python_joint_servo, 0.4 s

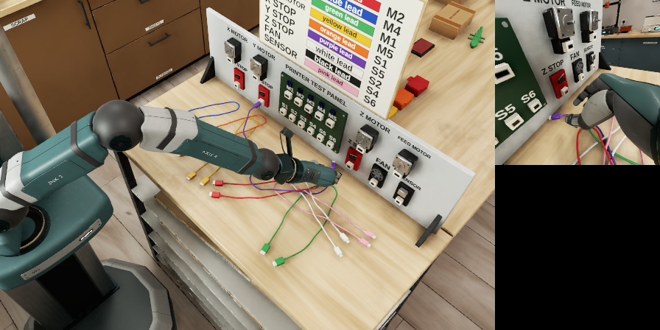R joints -58 53 78 -8 61, 447 678 50, -17 71 -68, 97 23 0, 13, tips 15 27 125, 15 67 125, 6 43 75. Torso joints 610. Base. Camera 810 4 1009, -44 44 -78, 71 70 -1
arm.servo_j([-1.005, 0.928, 1.362, -0.144, 1.059])
arm.gripper.move(0.013)
arm.move_thumb(0.015, 0.027, 0.125)
arm.move_index(0.015, 0.067, 0.125)
arm.move_middle(0.006, 0.043, 0.075)
torso.move(0.610)
base.move(0.000, 0.000, 0.000)

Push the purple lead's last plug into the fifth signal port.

arm.servo_j([-1.030, 1.025, 1.240, -0.118, 1.059])
arm.move_thumb(0.015, 0.026, 0.125)
arm.move_index(0.015, 0.066, 0.125)
arm.move_middle(0.006, 0.044, 0.074)
